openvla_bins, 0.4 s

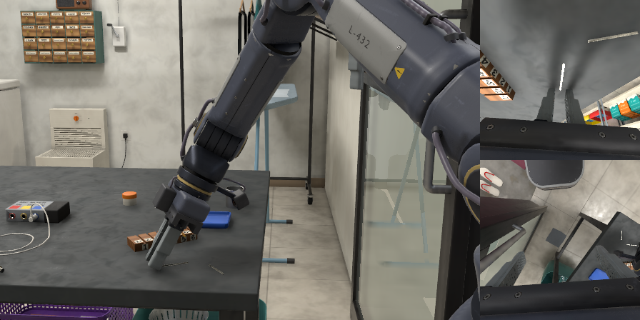R 231 -127 854, 0 98 22, -87 11 -49, 110. L -136 158 865, -47 88 4, 32 21 -92, 16. Camera 361, 0 -98 -22

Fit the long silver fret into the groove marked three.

128 128 128 128 128 128 255 128 128 128 128 128 129 0
